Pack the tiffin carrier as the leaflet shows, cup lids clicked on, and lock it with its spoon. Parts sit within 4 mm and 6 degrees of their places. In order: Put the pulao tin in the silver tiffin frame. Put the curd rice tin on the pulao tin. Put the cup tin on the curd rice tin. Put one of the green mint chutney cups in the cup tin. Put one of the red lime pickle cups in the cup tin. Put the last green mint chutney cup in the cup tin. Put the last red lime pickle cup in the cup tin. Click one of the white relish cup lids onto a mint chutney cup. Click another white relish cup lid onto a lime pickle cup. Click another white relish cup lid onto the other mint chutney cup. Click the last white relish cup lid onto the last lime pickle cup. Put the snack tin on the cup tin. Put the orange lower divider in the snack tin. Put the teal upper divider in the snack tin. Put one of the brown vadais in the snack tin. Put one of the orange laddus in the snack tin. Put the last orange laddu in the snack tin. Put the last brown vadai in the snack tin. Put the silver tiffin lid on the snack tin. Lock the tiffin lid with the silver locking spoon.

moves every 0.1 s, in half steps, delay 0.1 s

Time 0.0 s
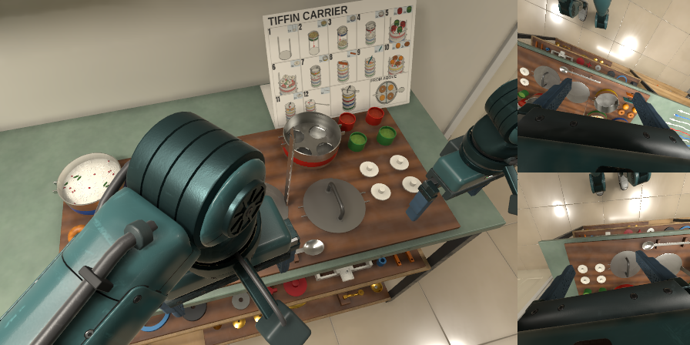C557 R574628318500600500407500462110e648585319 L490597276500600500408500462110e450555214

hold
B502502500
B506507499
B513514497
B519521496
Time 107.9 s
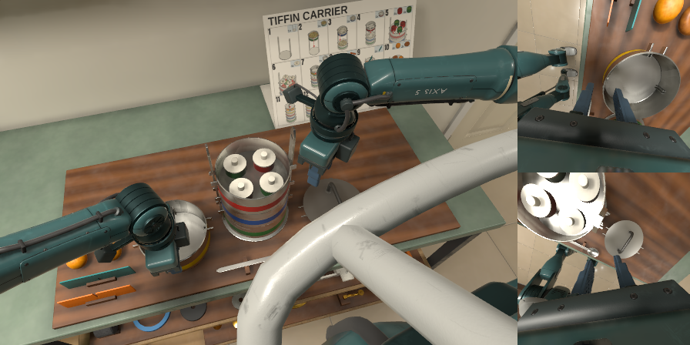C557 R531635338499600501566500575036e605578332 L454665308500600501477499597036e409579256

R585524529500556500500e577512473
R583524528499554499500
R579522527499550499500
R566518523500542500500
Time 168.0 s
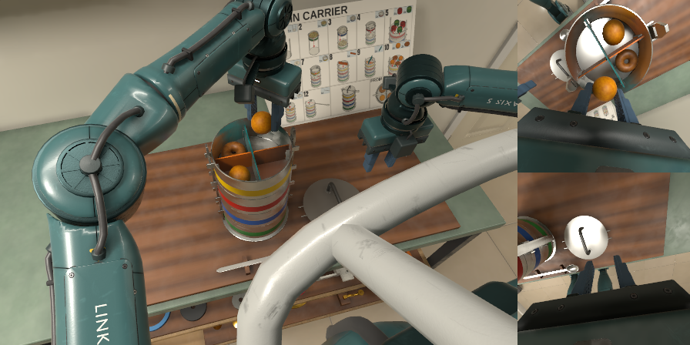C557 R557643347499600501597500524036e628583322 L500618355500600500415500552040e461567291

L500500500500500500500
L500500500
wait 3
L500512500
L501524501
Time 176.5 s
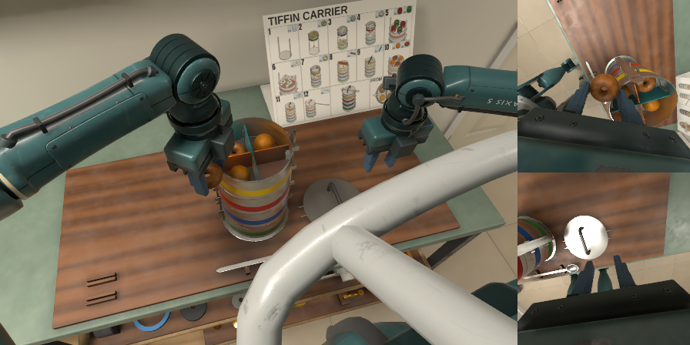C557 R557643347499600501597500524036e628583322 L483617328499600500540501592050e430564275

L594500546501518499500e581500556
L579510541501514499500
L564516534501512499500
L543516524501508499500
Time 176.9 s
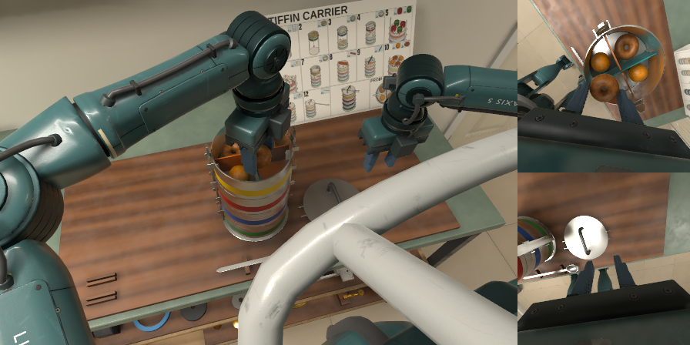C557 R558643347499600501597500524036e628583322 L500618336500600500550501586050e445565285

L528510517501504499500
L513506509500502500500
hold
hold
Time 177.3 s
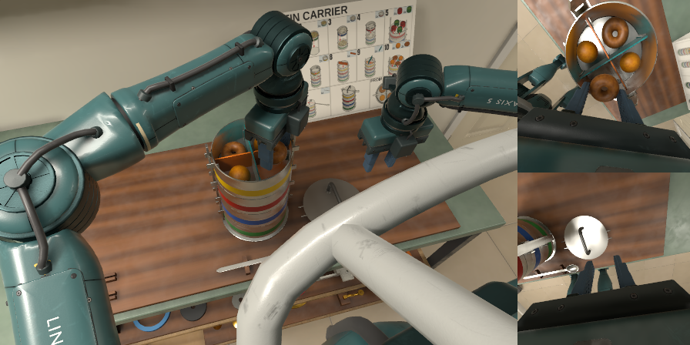C557 R557643347499600501597500524036e628583322 L504620338500600499552501585050e449567288

hold
hold
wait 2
L500514500501502499500
L501528499
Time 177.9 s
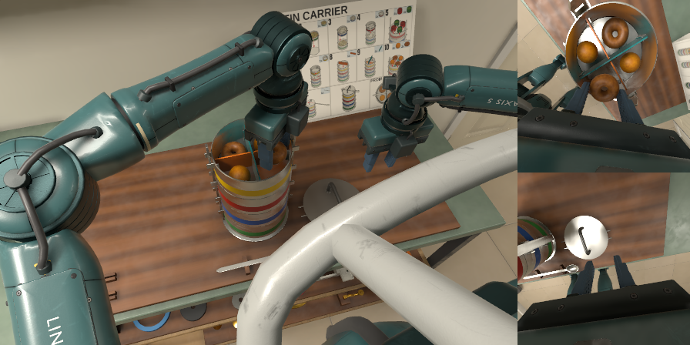C557 R557643347499600501597500524036e628583322 L504620339500600500552500585050e449567287

L501536499
L500534500e500508503
L500532500
L500530500
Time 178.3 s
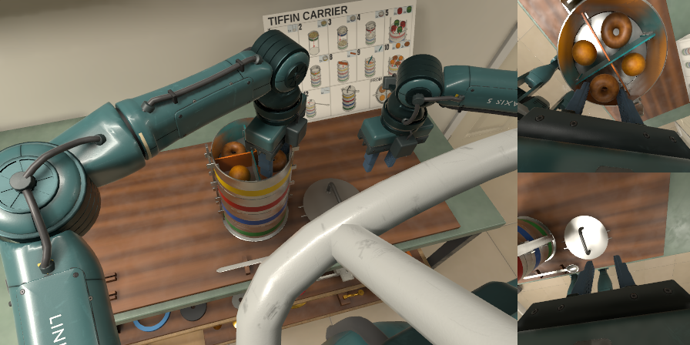C557 R557643347499600501597500524036e628583322 L504628338500600500553500585050e448570288

L500526500
L500522500
L500518500
hold
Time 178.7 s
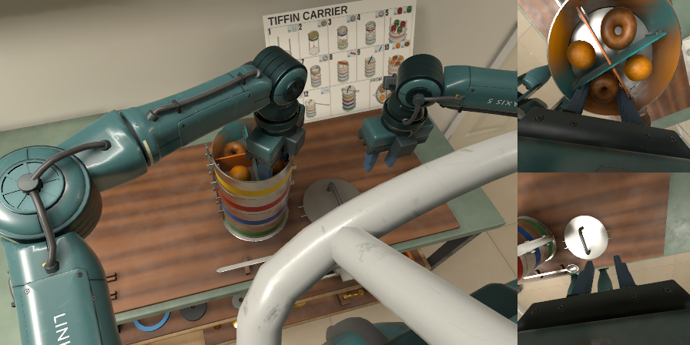C557 R557643347499600501597500524036e628583322 L504633338500600500553500585050e448572289

hold
R489520500 L500500500500500500505
R473544502 L500496500500500500494
R459568503 L501480501500500500490
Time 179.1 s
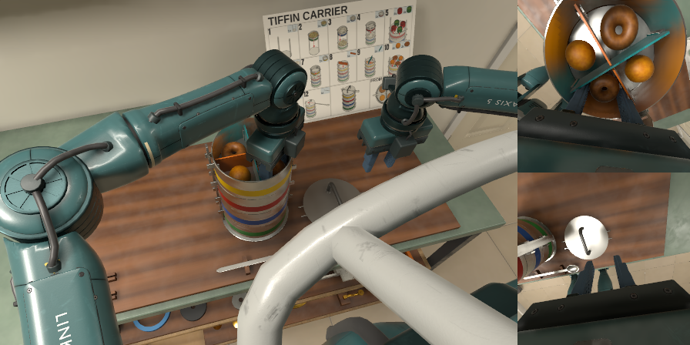C557 R556646348499600501597500524036e625585324 L504633339500600500553500585054e448572289

R453580503 L501460501500500500490
R453578503 L499446499
R459568503 L493442496500500500503e500468489
R470550500 L473448486
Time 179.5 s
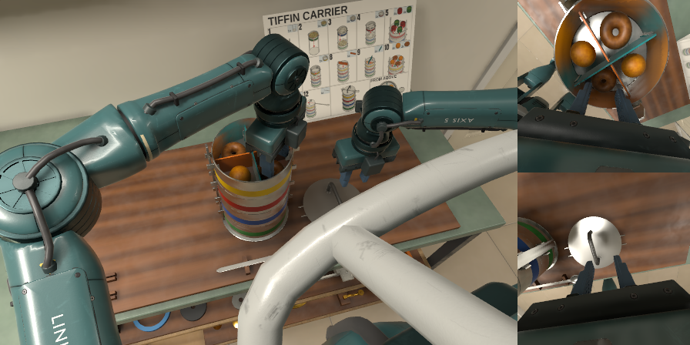C557 R546662349500600501597500524036e615591330 L504624338500600500553500585044e448567287

R480532501 L449460469
R490516502 L425478455
L407494447500500500509e413496444
L401506442e410502436
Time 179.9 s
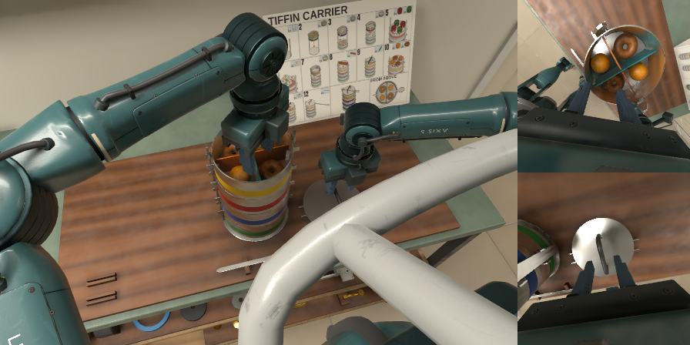C557 R543668349500600501597500524036e612593331 L491617331500600501553499585050e433564278

L403512440e414510431
L401518442e421516427
L403524443e426520421
L401526442e432526418
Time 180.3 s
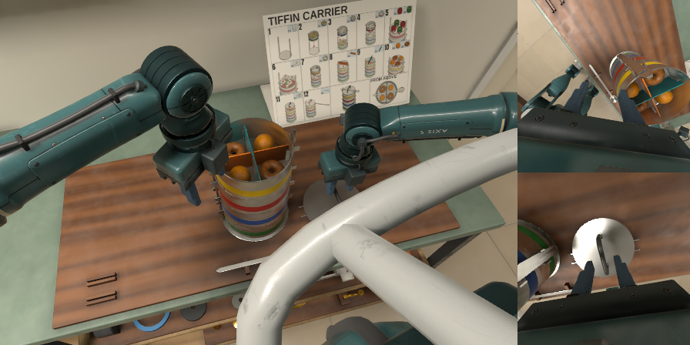C557 R543668349500600501597500524036e613593331 L470620319500600501553499585055e416568262

L401524442e439528413
L403526443e447532413
L404526444e454534408
L409526446e465532414
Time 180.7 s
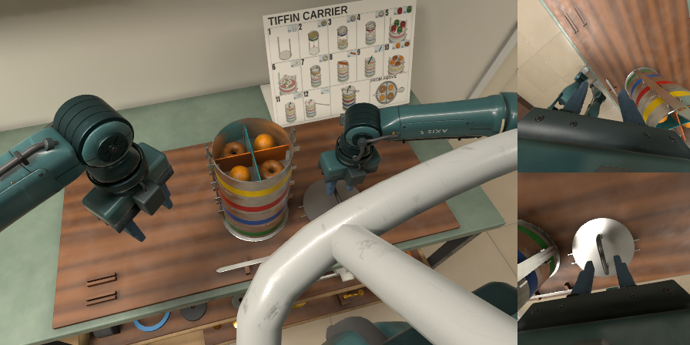C557 R543668349499600501597500524036e613593331 L449625306500600501553499585055e404574242

L413524450
L426520456
L441516464
R500500500 L459512476
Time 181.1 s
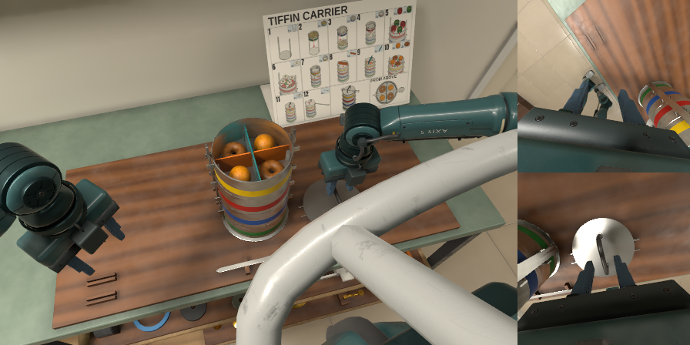C557 R543668349499600501597500524036e613593331 L432630295500600501553499585055e399581226

L473508486
L486504492
hold
hold
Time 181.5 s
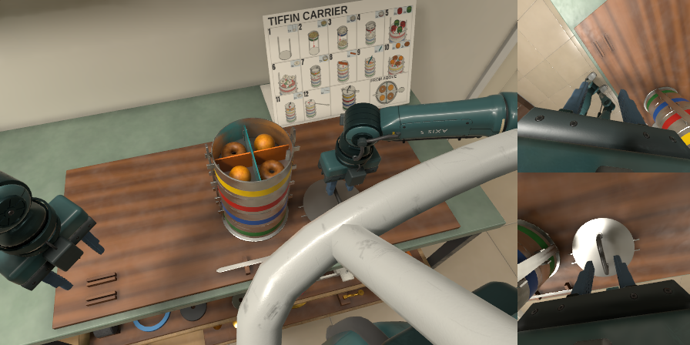C557 R543668349500600501597500524036e612593331 L427632293500600500553499585055e399583223

hold
R500510494
R500520492499500499500
R498528493
R500530497499500499487
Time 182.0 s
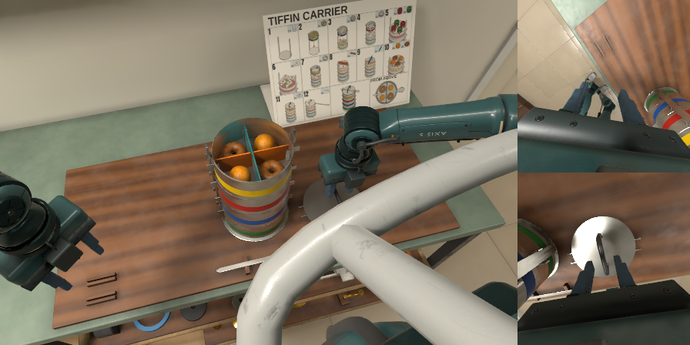C557 R543671348500600500597500524036e612594332 L427632293500600500553500585055e399583223

R500526497
R500520500501500501467e496502502
hold
R500502500
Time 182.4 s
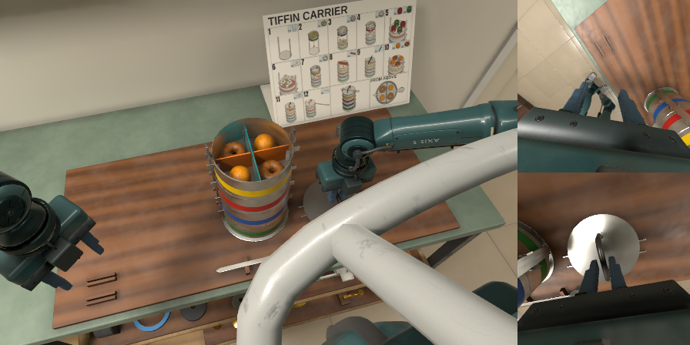C557 R543676347500600501597500524011e611595332 L427632293500600500553500585055e399582223

hold
R500496500
R500480497
R501456493
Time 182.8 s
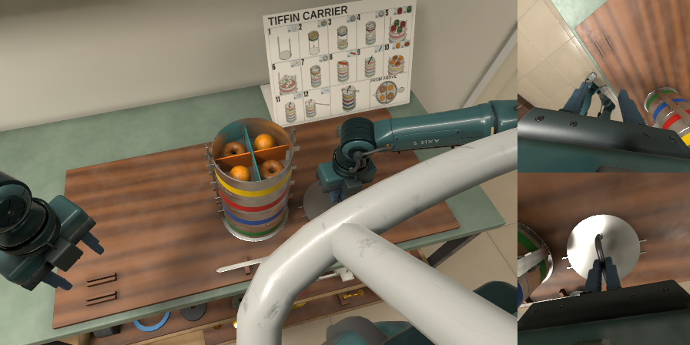C557 R543674347500600501597500524009e611595332 L427632293500600500553500585055e399582223

R501426482
R499404472
R493392463
R487388458499500499500
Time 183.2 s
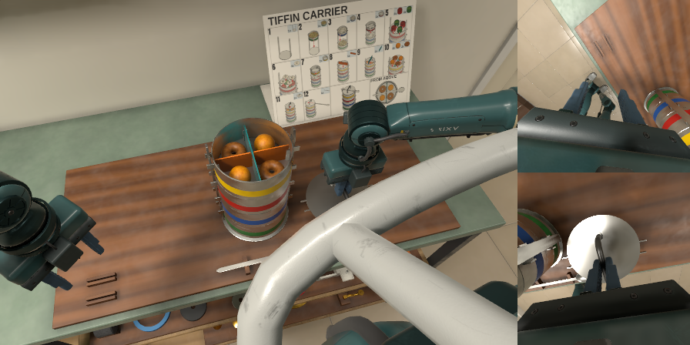C557 R542655342499600501597500524009e615587330 L427632293500600500553500585055e399582223

R484386458e494444495
R480386457e488442495
R477388460e483444495
R472388460
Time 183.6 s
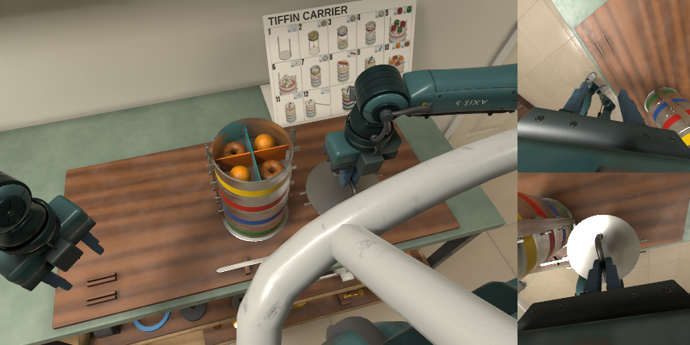C557 R538631332500600501597500524009e612575329 L427632293500600500553500585055e399583223

R460392466
R445398474
R423410489
R405430502
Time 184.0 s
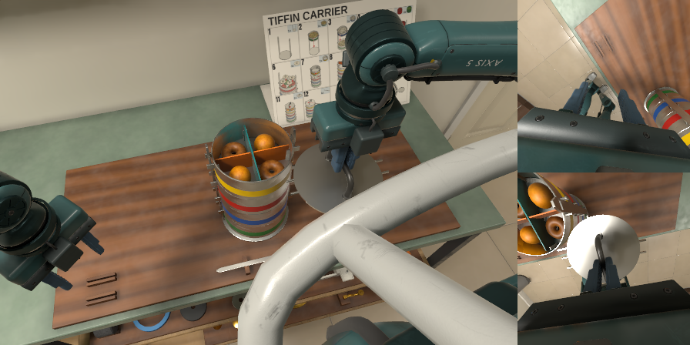C557 R526609327500600500597500524009e600564329 L427632293500600500553500585055e399583223

R396456518
R395478528
R408494529
R426500527
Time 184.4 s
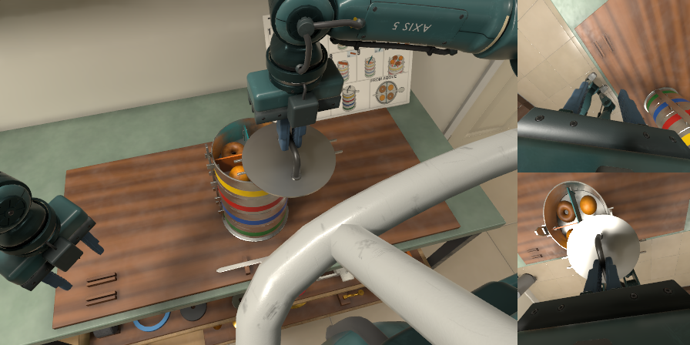C557 R505603332501600500597499524009e578560329 L427632293500600500553500585055e399583223

R447502522
R465502517501502501500
R483502509
hold
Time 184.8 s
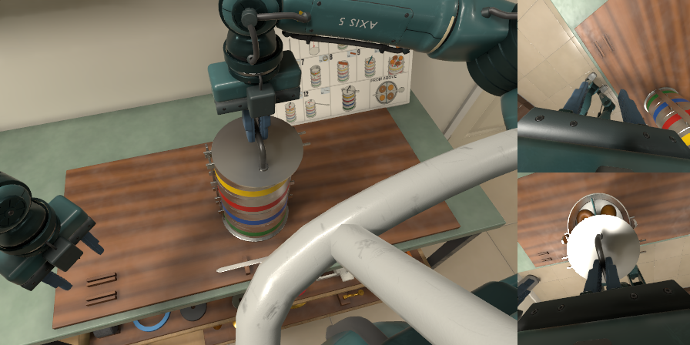C557 R497603335500600500597500523009e570561329 L427632293500600500553500585055e399583223

hold
hold
hold
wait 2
R496502516
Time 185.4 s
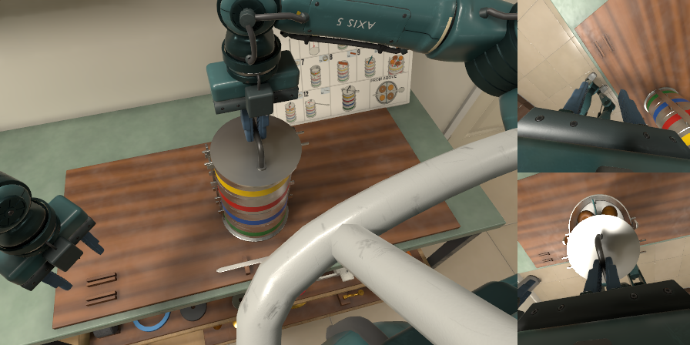C557 R497603335500600500597500523009e570561329 L427632293500600500553500585055e399583223

R491504533
R489506541
R490508540
R494512527
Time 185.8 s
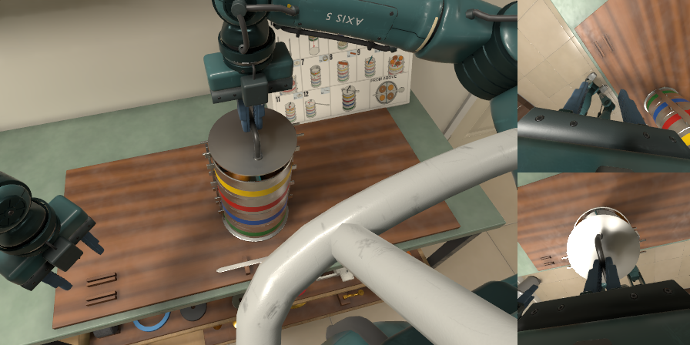C557 R495604343500600500597500523009e567563329 L427632293500600500553500585055e399583223

R498516514
R497520506
R499526501
R501530499
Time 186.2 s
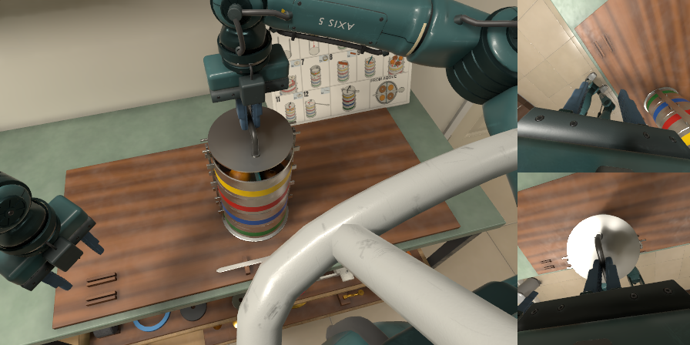C557 R494609345500600500597500523009e566565330 L427632293500600500553500585055e399583223

R503530500e507506504
R503524500
R500518500
hold
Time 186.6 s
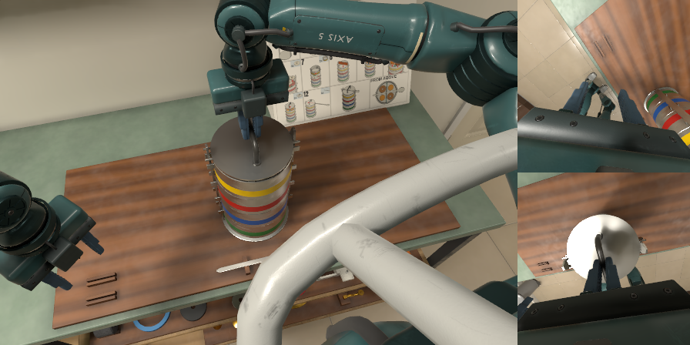C557 R495615345500600500597500523009e567567331 L427632293500600500553500585055e399583223

R500502500
hold
hold
R500500500
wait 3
R500500500500500500519
hold
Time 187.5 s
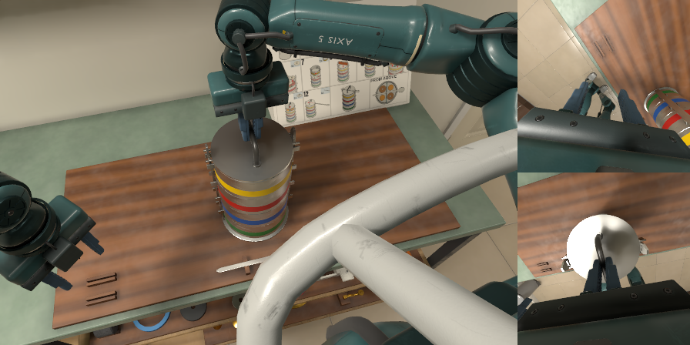C557 R495615345500600501597500523013e567567331 L427632293500600500553500585055e399583223

hold
hold
R500492500
R500474500
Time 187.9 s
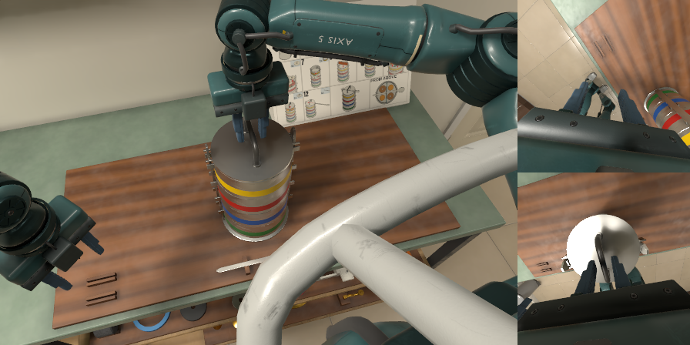C557 R495614345500600500597500523028e567567331 L427632293500600500553500585055e399583223

R502464491500494500500
R507468474500484500500
R515484454500472500500
R526508437500460500500
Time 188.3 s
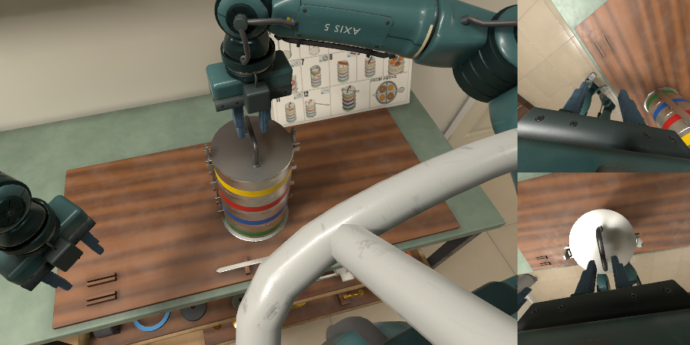C557 R496608340500600501594500534028e569564330 L427632293500600500553500585055e399583223

R538534426500450500528
R549550426499444499500
R557560430499442499500
R556570440500444500500
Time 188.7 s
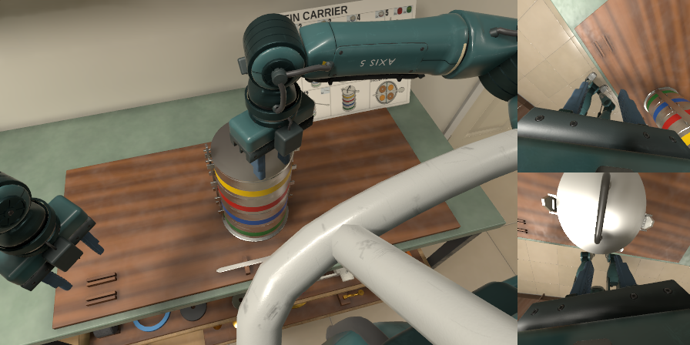C557 R506618324500600501573499568048e580568333 L427632293500600500553500585055e399583223

R550578448499444501500
R545584457499442499500
R543590466499442499500
R540596472499444499500e527548509
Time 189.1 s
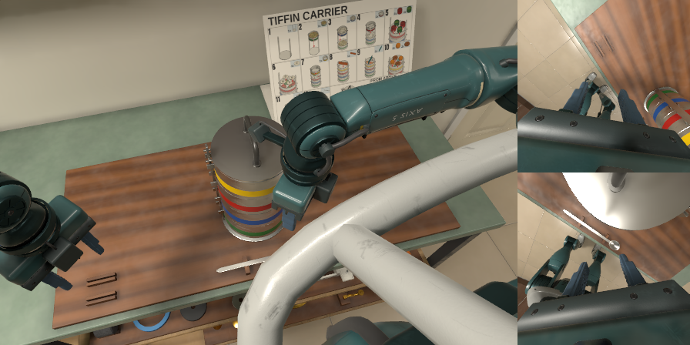C557 R516636315500600501538499592056e587578335 L427632293500600500553500585055e399583223

R537598480499446499500e526550507
R534602493500448500500e523554505
R530606506500452500500e524554503
R523600519500460500500
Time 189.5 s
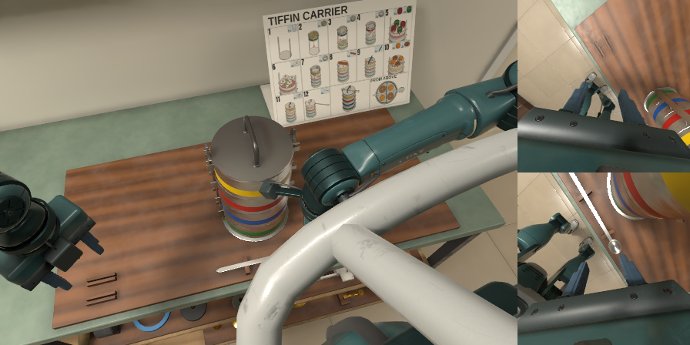C557 R524658313500600501500499600056e592589336 L427632293500600500553500585055e399582223

R519590526499466501500
R515576528499474501500
R511558524500480500500
R506538520501488499500
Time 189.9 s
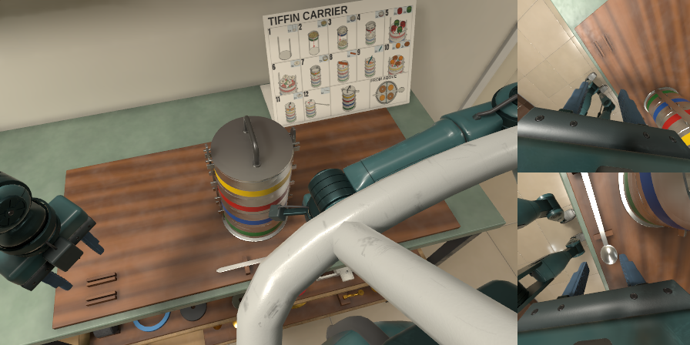C557 R527675318500600500479500598056e596597336 L427632293500600500553500585055e399582223

R505524513500492500500
hold
hold
hold
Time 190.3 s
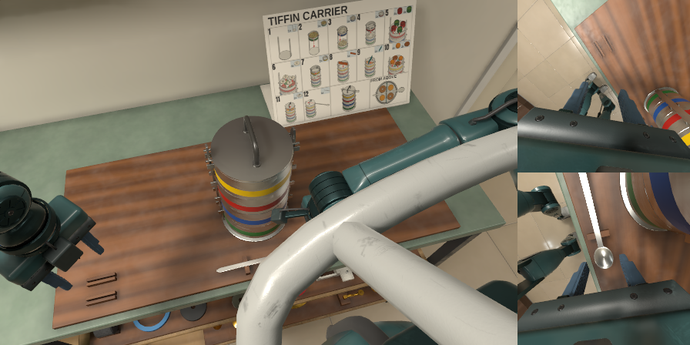C557 R528678320500600500476500597056e596599336 L427632293500600500553500585055e399582223

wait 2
R499516501
R499530501501502499492
R500534500
R500526500
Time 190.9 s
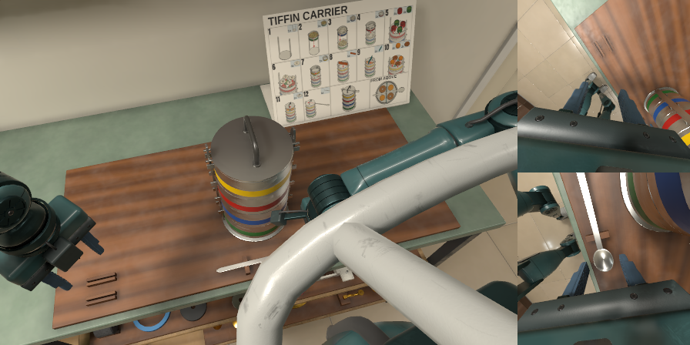C557 R527682320501600501477500597048e595602336 L427632293500600500553500585055e399582223

R500514500
R500504500
hold
R500500500500500500460
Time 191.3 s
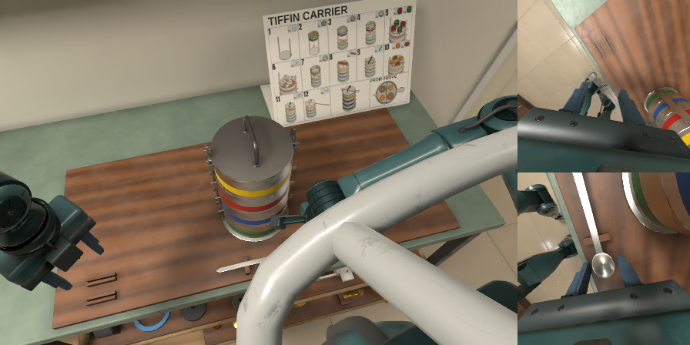C557 R527684320500600501477499597048e595603336 L427632293500600500553500585055e399582223

R500500500500500500460
R500500500500500500460
R500500500500500500464
hold
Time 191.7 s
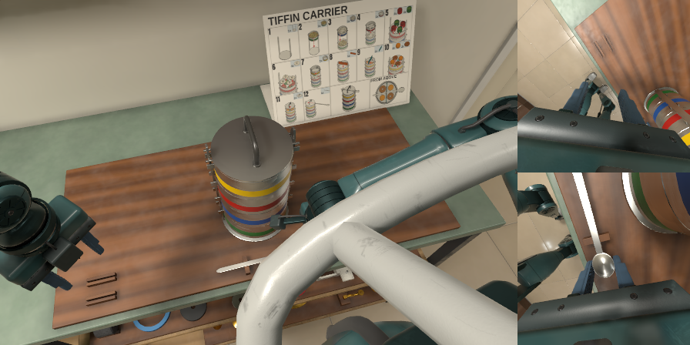C557 R527684320500600501477499597034e595603336 L427632293500600500553500585055e399582223

hold
R500496500
R501488499
R506476500
R510464501
R519454506
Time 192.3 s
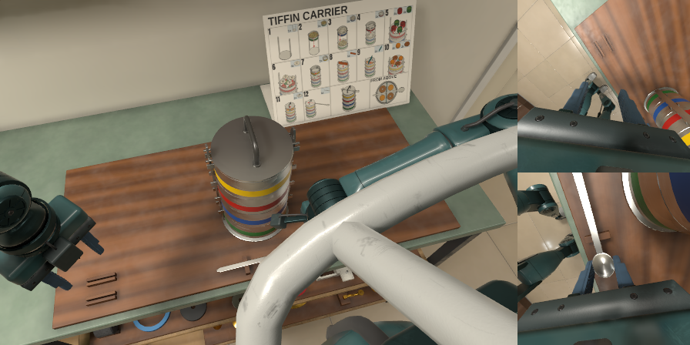C557 R528681320500600501477499597033e597600336 L427632293500600500553500585055e399582223

R530446512e541460494
R542442517
R552440523
R556440530
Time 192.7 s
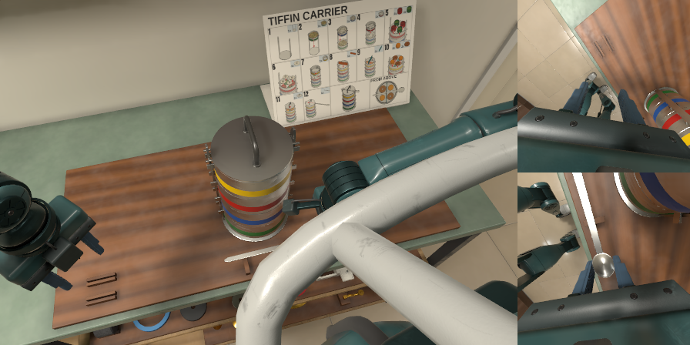C557 R535669323500600501477499597033e608592333 L427632293500600500553500585055e399582223

R558440534
R559440536
R559442536
R559444536
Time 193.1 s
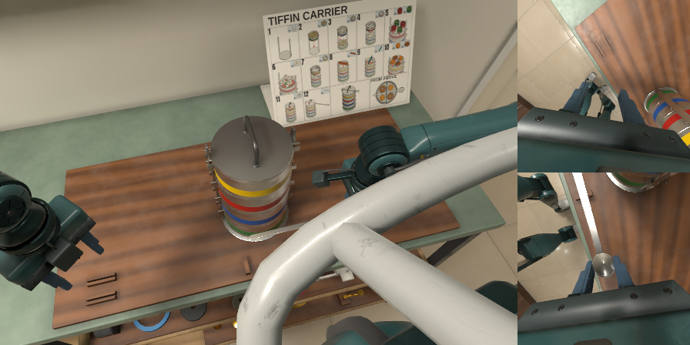C557 R548656330500600501477499597033e623587326 L427632293500600500553500585055e399582223

R560444539
R558442540
R555442543
R551444547
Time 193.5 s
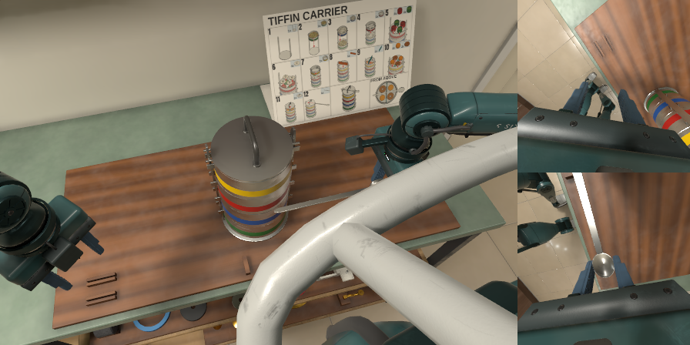C557 R561644338500600501477499597033e634585318 L427632293500600500553500585055e399582223

R547444549500500500500
R539446552e508484488
R529450554e500484497
R518458552e489482506
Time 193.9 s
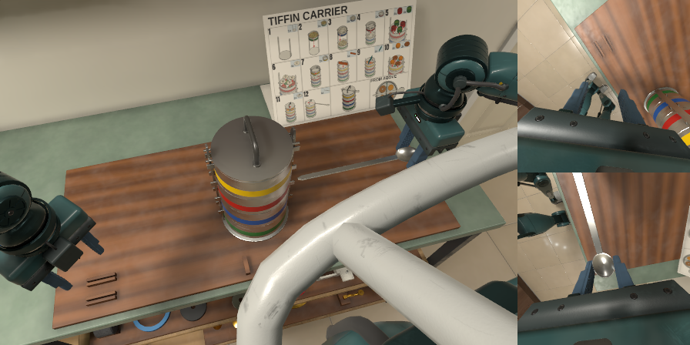C557 R570632349499600501477499597033e636582315 L427632293500600500553500585055e399583223

R508468548e483486512
R500476544
R493482540
R491490530
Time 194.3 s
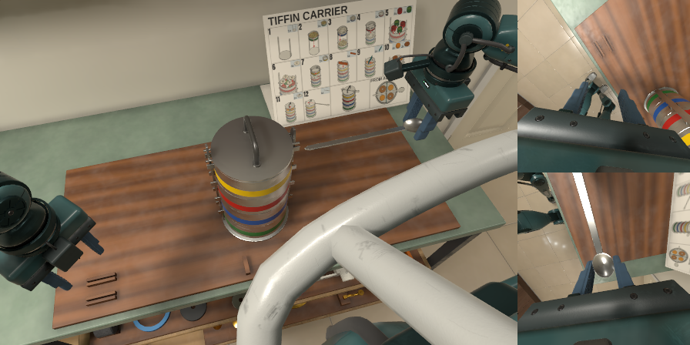C557 R572625359500600500477500597033e632580318 L427632293500600500553500585055e399583223

R491494522
R495496514
hold
hold
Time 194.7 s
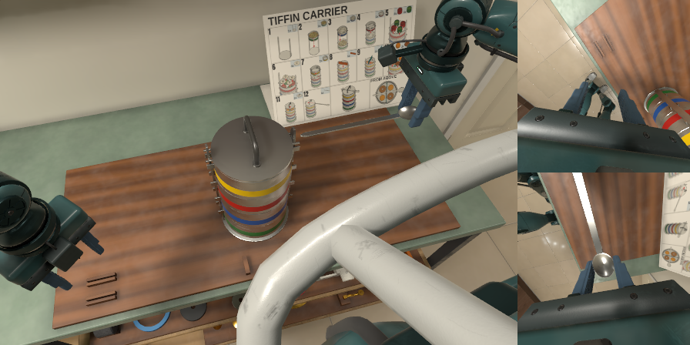C557 R570624363500600501477499597033e630579320 L427632293500600500553500585055e399583223

hold
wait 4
R494500500
R489502498
R489502498
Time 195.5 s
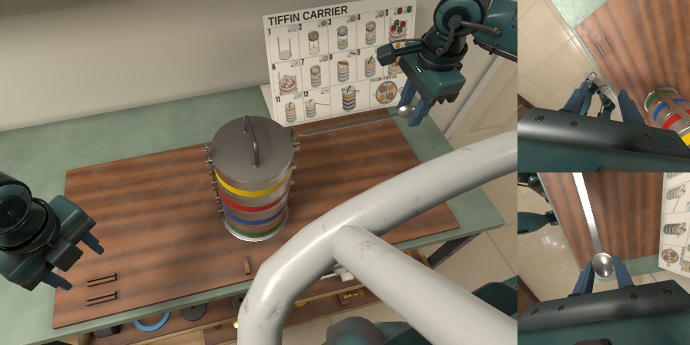C557 R569624363500600501477499597033e629579320 L427632293500600500553500585055e399583223

R490502499
R490500499
R491500498
R493500499
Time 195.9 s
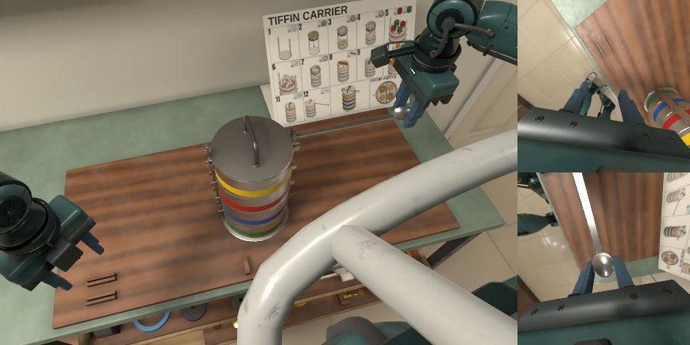C557 R567624363500600501477499597033e628579321 L427632293500600500553500585055e399583223

R496500499
R497500500
hold
hold
hold
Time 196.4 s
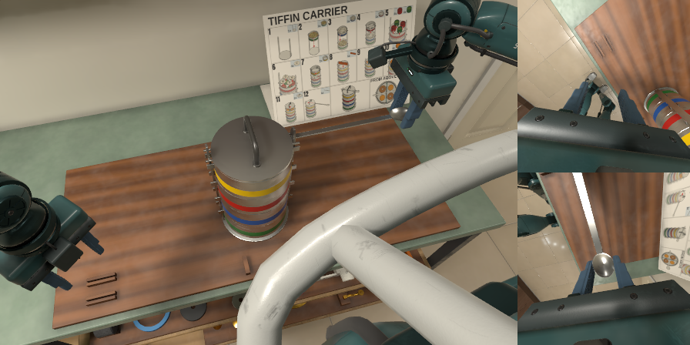C557 R566624363500600501477499597033e628579321 L427632293500600500553500585055e399583223

R483498495
R464498489
R447498484
R437500483
